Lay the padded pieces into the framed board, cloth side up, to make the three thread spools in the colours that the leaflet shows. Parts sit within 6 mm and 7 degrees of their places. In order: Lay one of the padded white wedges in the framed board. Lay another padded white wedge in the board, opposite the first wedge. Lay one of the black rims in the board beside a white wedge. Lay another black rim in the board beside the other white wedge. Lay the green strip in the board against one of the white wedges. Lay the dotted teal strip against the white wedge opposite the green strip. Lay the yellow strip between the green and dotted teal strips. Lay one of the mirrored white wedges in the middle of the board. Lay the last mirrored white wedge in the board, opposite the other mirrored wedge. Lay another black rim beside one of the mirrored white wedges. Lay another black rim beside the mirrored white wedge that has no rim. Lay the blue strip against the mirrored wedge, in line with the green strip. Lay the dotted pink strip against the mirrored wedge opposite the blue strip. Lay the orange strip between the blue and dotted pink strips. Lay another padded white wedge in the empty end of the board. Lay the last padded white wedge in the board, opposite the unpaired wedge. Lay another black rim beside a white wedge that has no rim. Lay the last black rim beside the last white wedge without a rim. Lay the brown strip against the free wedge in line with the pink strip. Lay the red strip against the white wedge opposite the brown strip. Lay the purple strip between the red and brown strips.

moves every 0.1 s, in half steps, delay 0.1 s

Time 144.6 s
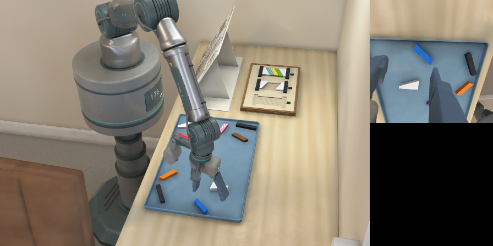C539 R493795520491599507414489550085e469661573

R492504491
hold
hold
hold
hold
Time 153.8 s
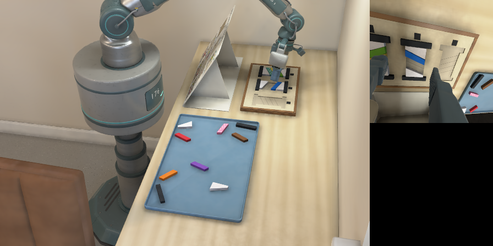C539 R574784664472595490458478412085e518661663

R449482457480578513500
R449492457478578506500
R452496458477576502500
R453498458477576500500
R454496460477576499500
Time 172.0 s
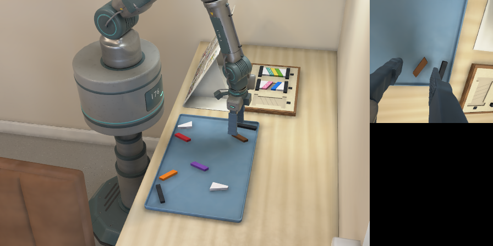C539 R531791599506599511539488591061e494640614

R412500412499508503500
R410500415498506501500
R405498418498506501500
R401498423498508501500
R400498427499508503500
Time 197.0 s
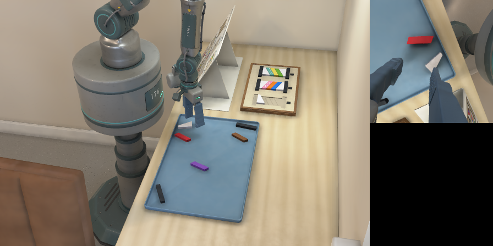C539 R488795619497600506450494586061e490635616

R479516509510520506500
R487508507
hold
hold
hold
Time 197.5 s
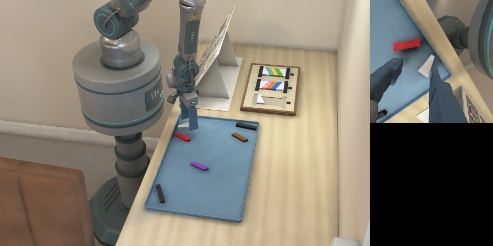C539 R485797621495599511458488590061e491637613

hold
hold
R498500504
R497500505
R496500503500502500500
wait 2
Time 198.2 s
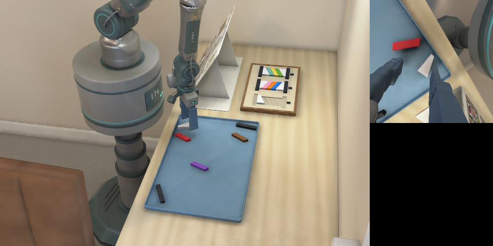C539 R485797621495599511459488590061e491638613

R498508508500500500476
R499516511500502500500
R501520507
R498518504
R497520503
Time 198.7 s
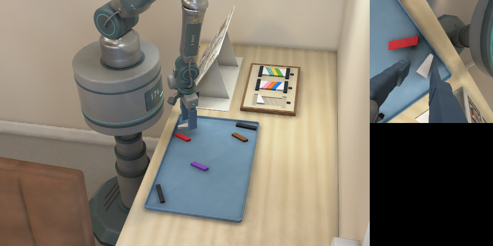C539 R486801622495599511460488591037e495642612

R497520503
R497518501
R497514501
R497508501
hold
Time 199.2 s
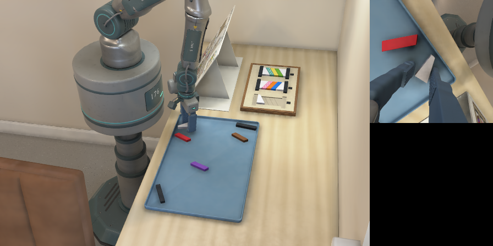C539 R486805622495599510459489591037e497646611

R497508503502500501500
hold
hold
R497506503502500501488
hold
hold
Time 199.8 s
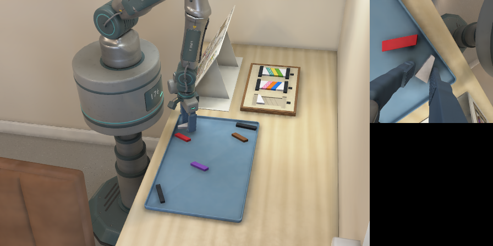C539 R486805622495599510460489591036e497646611

hold
hold
hold
R497502503
R497480503
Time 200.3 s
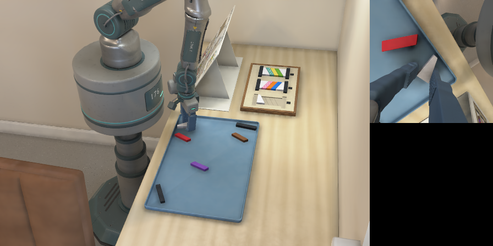C539 R486805622496599511460488591029e497646610

R497456503
R498460490496496498500
R498484479493494497500
R502498466490492493500
R508496435488484492500
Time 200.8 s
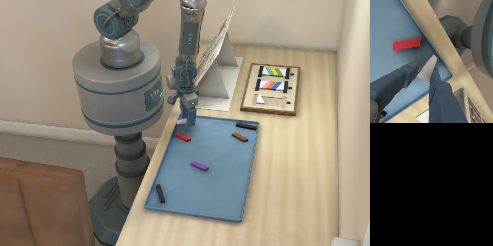C539 R486799619497600508457491590029e492639611

R518494413487478494500
R542496427491476495500
R559496460497476498500
R547498498499482502500
R524498518500490503500
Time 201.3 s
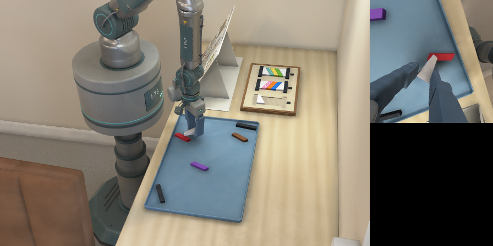C539 R495798603500600501440499580029e489639609

R510498523502494501500
R509500527503494500500
R510502529504494501500
R511500527506494502500
R509500526507494501500
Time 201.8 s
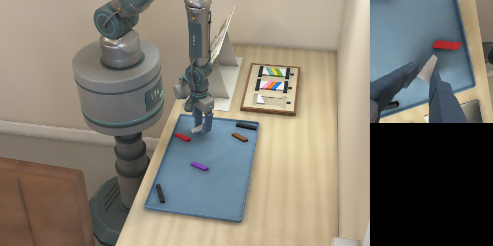C539 R499799609497600502435497576029e493639614

R509500526506494500500
R510502531507492504500
R510506533509490508500
R506510522507494507500
R502514510
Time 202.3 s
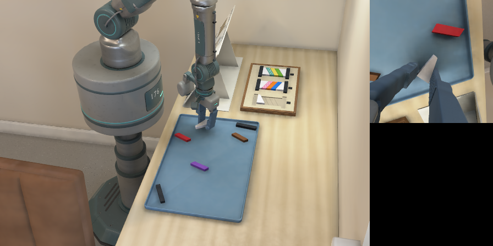C539 R502801617492599508430489571029e498642617

R499518501
R497520500
R500514500
R499510501
R499504501
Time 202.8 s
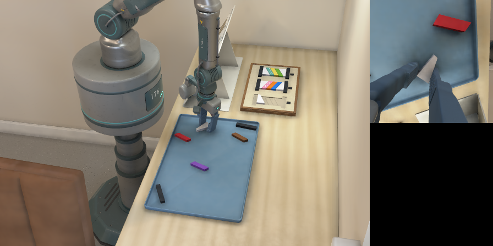C539 R502805617491599509430488571029e500646616

hold
hold
R499498501
hold
hold
hold
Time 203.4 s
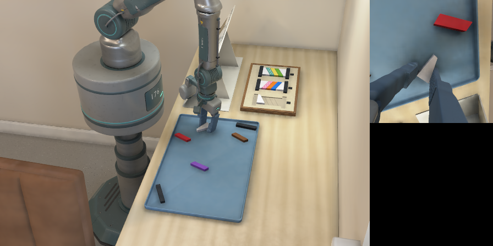C539 R502805617492599509430488571029e500646616

R499498501500500500510
R499498501500500500508
hold
hold
R497494500
R493472504
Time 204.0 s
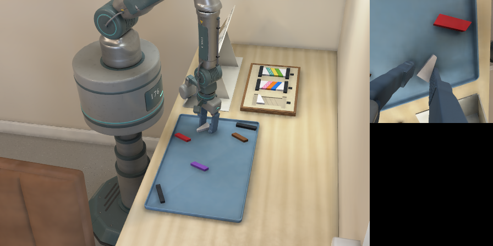C539 R502805617492599509430488571037e500645616

R490454507500496500500
R490456504500486500500
R492470497500474500500
R488480490499456501500
R484486487497442503500
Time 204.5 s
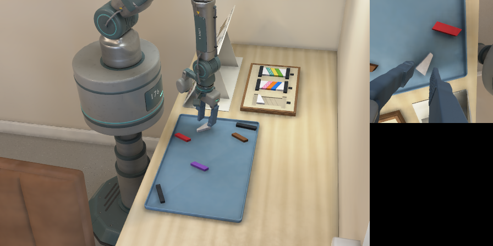C539 R501796617491599507421488560037e494637619

R484492487497438502500
R486494485498438501500
R486498484498436501500
R486500483498436500500
R486504485500436500500
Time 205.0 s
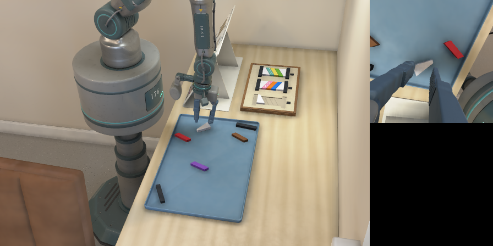C539 R497795613488599499401488505037e493636620

R488506488502442498500
R491508491502456498500
R494506492500472500500
R497504497500486500500
hold
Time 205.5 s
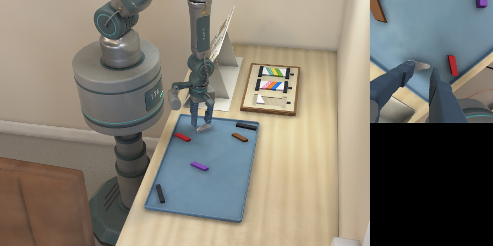C539 R495797611490599496407489465037e494637618

hold
R499506502498498499524
R500514500
R500518500498498499500
R500516500
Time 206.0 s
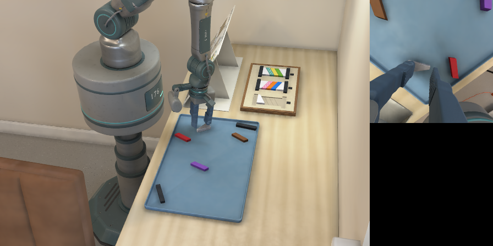C539 R495799611490599496408489464054e496640617

R500516500
R500516500
R497514501
R497510501
R497506501
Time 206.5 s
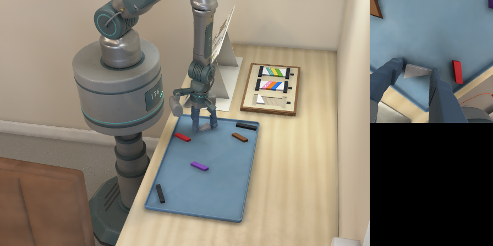C539 R495803611489599496408489463061e498644616

hold
hold
hold
R497498501501500498489
hold
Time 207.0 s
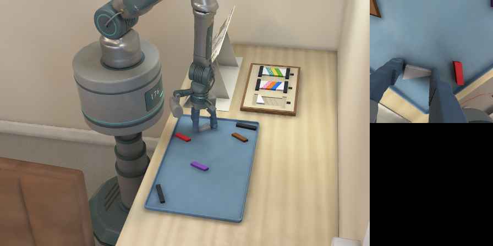C539 R495804611490599496408489463061e498644615

hold
R497500503
hold
hold
R495490502
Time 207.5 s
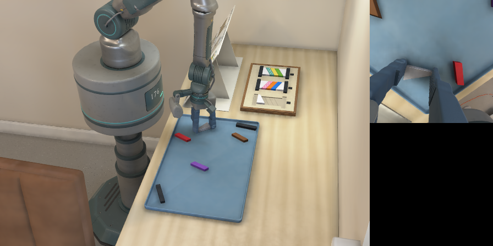C539 R495804611490599496408489463054e498644615

R495472502
R495460502499500502500
R501462507
R518470514
R543478521
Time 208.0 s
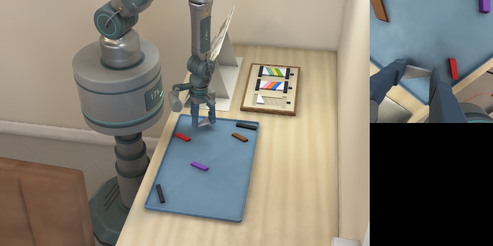C539 R496796611490599495408489463054e494636620

R567484531502500501500
R588486539
R603490545
R613494547503496499500
R617496547503482499500
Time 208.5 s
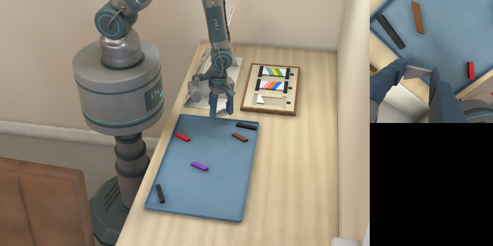C539 R519793620489599495408488463054e500637633

R618498544501466498500
R618498544501450498500
R618498544501440498500
R617500542501436498500
R615502543500436497500
